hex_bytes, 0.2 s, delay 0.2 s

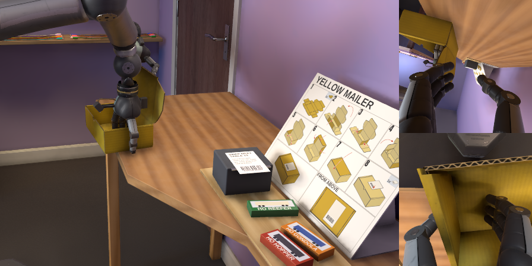R -186 547 1241, -1 100 3, -43 -3 90, 74, tips 0 -47 145, 23 46 147, 0 45 147, -23 45 147. L -172 421 1540, 31 45 -84, 88 19 43, 45, tips 0 32 145, 23 -30 147, 0 -31 147, -23 -31 147. Base. Camera 1386, 2 38 92, 100 -5 0

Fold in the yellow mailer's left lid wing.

80080080080080080061E8008008008008008008008008008008008007E36C3826800800800A38800800800800800800800800800800800800800800800
